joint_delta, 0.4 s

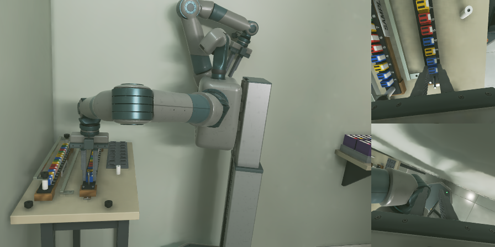R joints 155 -8 16 132 9 92 77, -6 -303 417, 33 -6 -94, -83 -50 -26, 30. L joints 112 62 -120 122 -87 76 -18, 494 355 48, 0 0 -100, -96 -28 0, 24. Torso joints 685. Base. Camera 106 1353 545, 5 -97 -25, -99 -8 9

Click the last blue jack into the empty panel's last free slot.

R502501500501500498500500 L502501501499503502498513 B500500500
